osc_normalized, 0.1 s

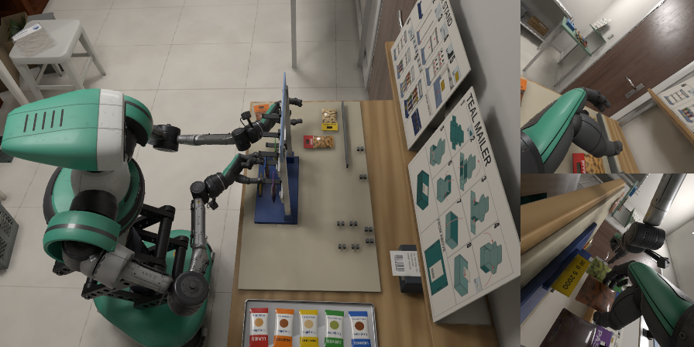R 515 134 919, 100 -2 -2, 2 100 0, 52, tips 15 11 124, 23 77 125, 6 78 125, -10 43 56, -22 42 51. L 624 365 939, 100 1 0, 1 -100 -2, 65, tips 15 -6 124, 24 -86 125, 6 -87 125, -10 -41 66, -21 -39 59. Base. Camera 627 -689 2079, -9 57 -82, 100 5 -7

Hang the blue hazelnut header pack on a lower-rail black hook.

[0.025, -0.003, -0.014, 0.000, 0.000, 0.000, 0.24, 0.000, 0.000, 0.000, 0.000, 0.000, 0.000, 0.000, 0.000, 0.000, 0.000, 0.000, 0.000, 0.000, 0.000, 0.000, 0.000, 0.000, 0.000, 0.000, 0.000, 0.000, -0.36, 0.000, 0.000, 0.000, 0.000, 0.000, 0.000, 0.000, 0.000, 0.000, 0.000, 0.000, 0.000, 0.000, 0.000, 0.000, 0.000, 0.000, 0.000]
